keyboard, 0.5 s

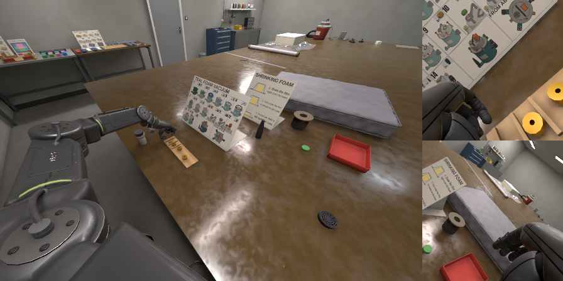R 533 179 200, 7 97 25, 25 -26 93, 81, tips 13 -10 103, 18 89 104, 3 90 105, -11 90 102, -24 88 86. L -235 517 583, 0 100 0, -76 0 -65, 17, tips 14 -19 90, 14 -60 91, 5 -36 62, -8 -34 56, -18 -32 50. Base. Head 27 43. Camera 568, 0 68 73, 100 0 0

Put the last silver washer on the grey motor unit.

L> f24
